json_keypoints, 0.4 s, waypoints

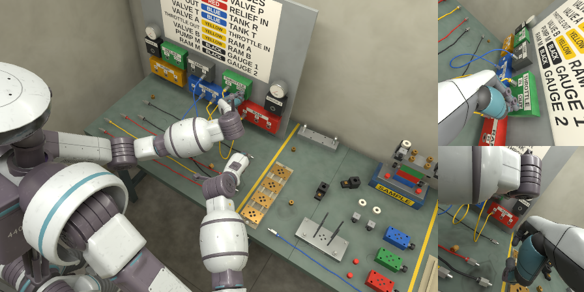R 577 -334 935, 35 1 -94, 94 3 35, 19, tips 24 31 134, 26 85 135, 9 55 92. L 852 -169 1020, 97 -12 -22, -1 -89 46, 0, tips 21 -64 149, 35 -55 152, 6 -64 152. Base. Camera -68 -651 2067, 50 32 -80, 56 -83 2
{"right": {"points": [534.6, -335.0, 1047.4, 558.5, -334.4, 928.2, 594.7, -333.2, 941.8], "thumb": [24.5, 30.9, 133.6], "index": [25.9, 85.2, 135.3], "middle": [8.6, 54.7, 92.4]}, "left": {"points": [735.8, -154.9, 1046.6, 851.9, -178.2, 1024.9, 852.1, -160.4, 1015.7], "thumb": [21.0, -64.5, 148.6], "index": [35.1, -55.5, 152.4], "middle": [5.7, -64.2, 152.4]}, "base": [0.0, 0.0, 0.000]}

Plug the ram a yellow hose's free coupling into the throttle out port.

{"right": {"points": [534.6, -334.9, 1047.6, 558.4, -334.2, 928.4, 594.6, -333.1, 941.9], "thumb": [24.5, 30.4, 133.5], "middle": [8.6, 54.7, 92.6]}, "left": {"points": [741.0, -148.7, 1047.0, 857.0, -180.7, 1029.2, 857.2, -145.1, 1011.1], "thumb": [21.8, -34.0, 153.0], "index": [34.4, -81.7, 155.0], "middle": [7.8, -82.6, 153.8]}, "base": [-0.1, -0.1, -0.001]}
